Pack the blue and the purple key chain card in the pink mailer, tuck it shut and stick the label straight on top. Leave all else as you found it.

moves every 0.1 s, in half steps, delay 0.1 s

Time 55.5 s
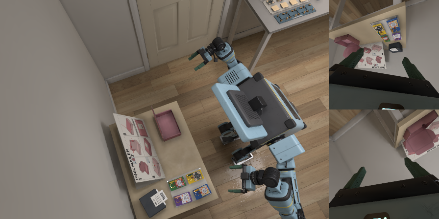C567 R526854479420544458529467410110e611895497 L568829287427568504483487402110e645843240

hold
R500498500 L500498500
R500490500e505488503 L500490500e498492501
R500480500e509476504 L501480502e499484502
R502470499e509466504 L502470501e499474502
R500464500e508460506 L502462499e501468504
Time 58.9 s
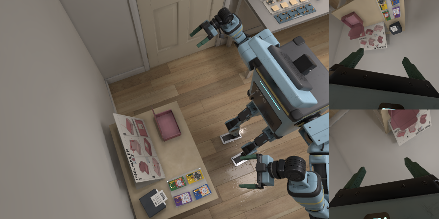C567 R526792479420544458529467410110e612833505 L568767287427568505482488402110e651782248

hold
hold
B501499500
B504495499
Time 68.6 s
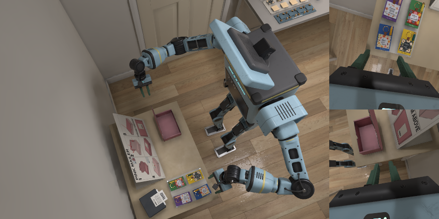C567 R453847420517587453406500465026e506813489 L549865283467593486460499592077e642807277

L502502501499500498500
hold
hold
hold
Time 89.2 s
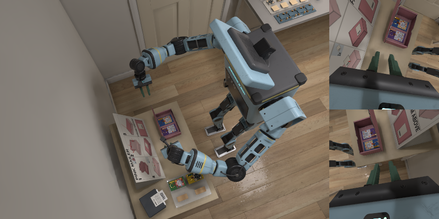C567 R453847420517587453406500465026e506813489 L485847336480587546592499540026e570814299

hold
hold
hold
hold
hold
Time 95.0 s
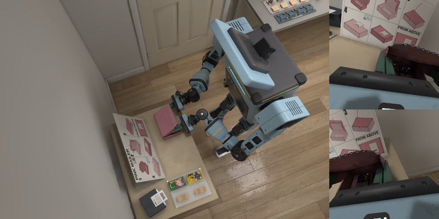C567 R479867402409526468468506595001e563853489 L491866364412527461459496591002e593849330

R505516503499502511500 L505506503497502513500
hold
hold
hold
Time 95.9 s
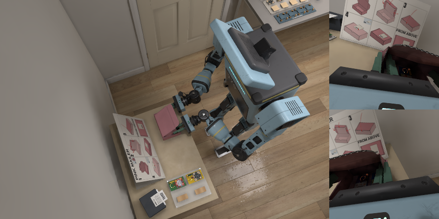C567 R480868403407519468468506595001e566853489 L492866364410521461460495591014e594849330

L530494513
L547486521503500495500
L557478526505500488500e523508500
L551466528508500477500e512506505
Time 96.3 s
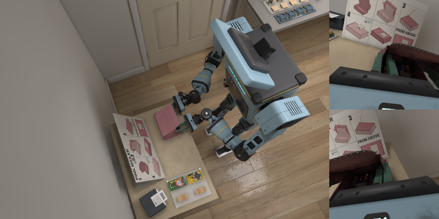C567 R480868403407519468468506595001e566853489 L499864368411523462460495591014e598851330

L538458527513500462500e494504518
L522452527516502452500e474500536
L512452530517504448500e455494549
L505462528514504459500e443484534
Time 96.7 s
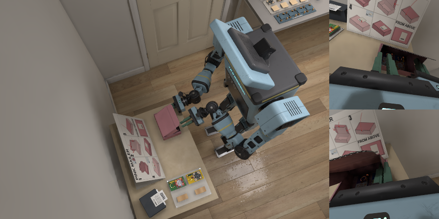C567 R480868403407519468468506595001e566853489 L506855374421551467460497592014e594851336

L502480516507502480500e440474491
R498506501 Le441466458
Le443460449
Le444454453
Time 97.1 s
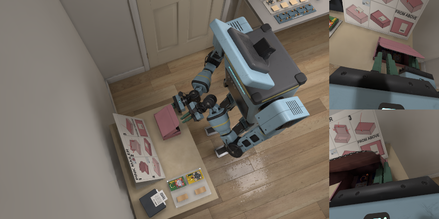C567 R480868403407519468468505595001e566853489 L507851377428563471461498592014e582844330

Le448452458
Le449450462
Le448446466
Le449444470
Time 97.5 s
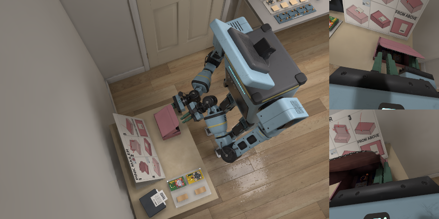C567 R480868403407520468468505595001e566853489 L507851377428563471460497592014e571833322

L498502501e450440476
Le453438479
Le455436485
L500500500499502498500e456434489
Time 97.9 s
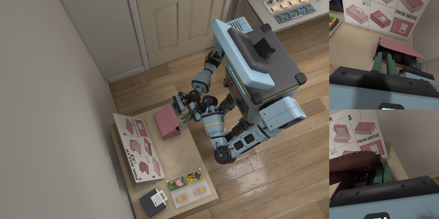C567 R480868403407520468468505595001e566853489 L507851377428563471460497592014e560820318

Le455430493
L498500501e456430499
Le460428506
L496496501501500496487e463424510
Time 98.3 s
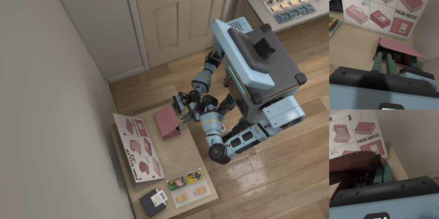C567 R480868403407520468468505595001e566853489 L507851377428563471461498592014e551805317

L488480516506502476500e469428508
L479466530514502457500e479446506
L471458541518502450500e484462510
L465464540516504450500e486472518
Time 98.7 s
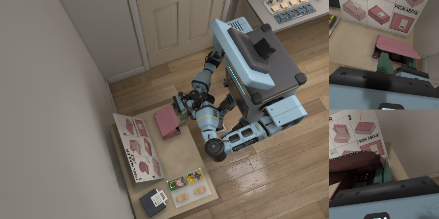C567 R480868403407520468468505595001e566853489 L504846382442578477461499592000e546793319

L458486530512504460500
L455508518511502470500
L463524510508500481500
L475528507505500488500
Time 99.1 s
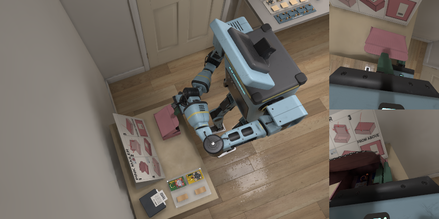C567 R480868403407520468468505595001e566853489 L495844387465593486463500593000e544792324

L495528505
L510528506
L514528507
L510532506e507526502
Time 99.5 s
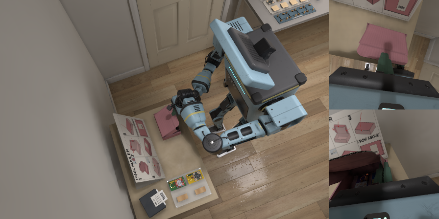C567 R480868403407520468468505595001e566853489 L494850389468594488463500593000e544795326

L505534503
L498534499
L491528496
L488522495
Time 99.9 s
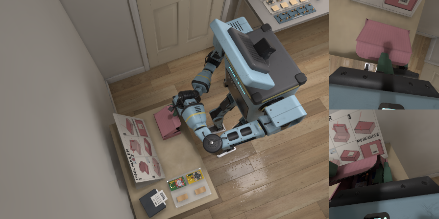C567 R480869403407520468469505595001e566853489 L495856389468594488463500593000e546800327

L491512496
L498502499
R502502499499498498500 L502494501
L507484502
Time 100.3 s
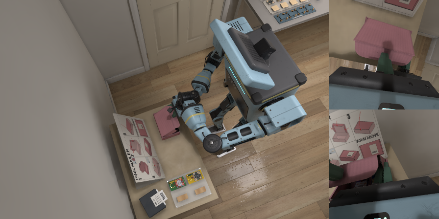C567 R479869403407520469469505595001e566853489 L494858389468594488463500593000e546800327

L507476502
L504476501
L502486499
hold
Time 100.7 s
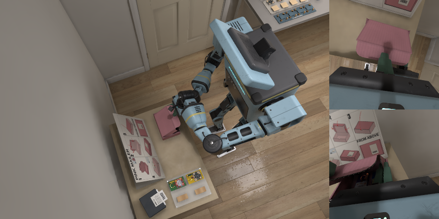C567 R479869403407520468468505595001e566853489 L495853389468594488463500593000e545798326

hold
R500502500499500498513
hold
hold
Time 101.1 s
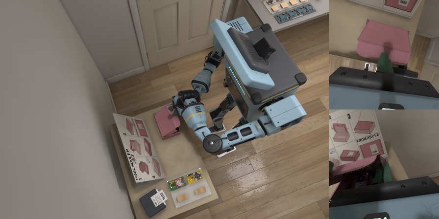C567 R480869403408521468468505595014e566853489 L495853389468594488463500593000e545798326

hold
R500498500
R514496505
R532494510
